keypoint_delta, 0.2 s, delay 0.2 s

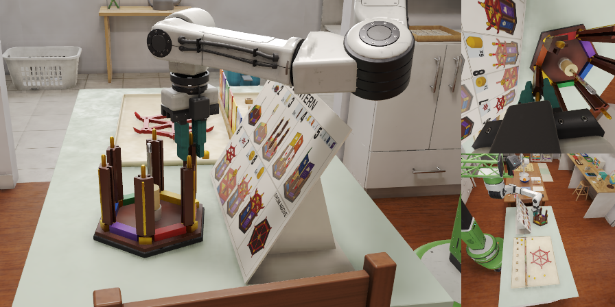R -65 419 989, 1 100 0, -85 1 -52, 22. Base. Camera 557, 1 39 92, 100 -2 0

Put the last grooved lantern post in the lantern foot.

R500511500515501509486501491 B500500500
